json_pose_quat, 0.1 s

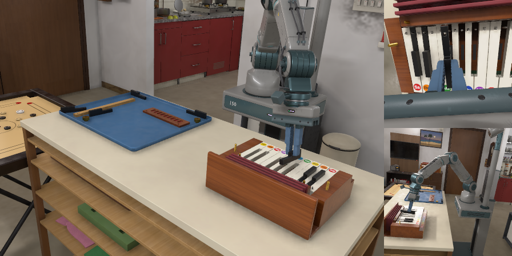R 569 408 135, 16 17 -97, 1 -99 -17, 10. Base. Camera 1388 764 551, -69 -60 -39, -67 74 4
{"arm": {"position": [0.569, 0.408, 0.135], "rotation": [0.085, -0.993, 0.000, -0.080], "gripper": 0.010}, "base": [0.000, 0.000, 0.000]}

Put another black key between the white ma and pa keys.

{"arm": {"position": [0.569, 0.409, 0.125], "rotation": [0.085, -0.993, 0.003, -0.081], "gripper": 0.000}, "base": [0.000, 0.000, -0.001]}
